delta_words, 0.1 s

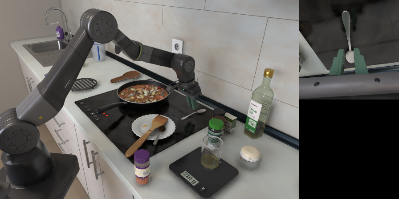R 197 517 901, 27 95 13, -50 2 87, 17. Camera 573, 0 47 88, 100 1 0

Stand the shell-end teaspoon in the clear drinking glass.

R right 6 down 21 away 3 tipnear 2 ccw 2 tipleft 1
